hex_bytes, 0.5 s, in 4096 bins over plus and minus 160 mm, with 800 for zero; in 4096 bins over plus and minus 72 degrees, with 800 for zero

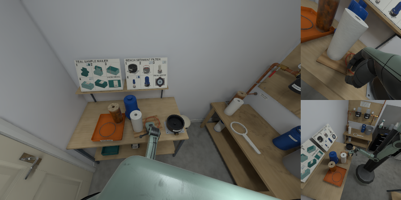R -16 898 447, -1 100 0, -17 0 98, 25, tips 19 34 148, 31 78 150, 8 79 149, -13 48 80. Base. Head -75 46. Camera 1020, 0 72 70, 100 0 0

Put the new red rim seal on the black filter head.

558B0A9DC7FF7FA82BC6D800800800800800800800800800800800800800800800800800
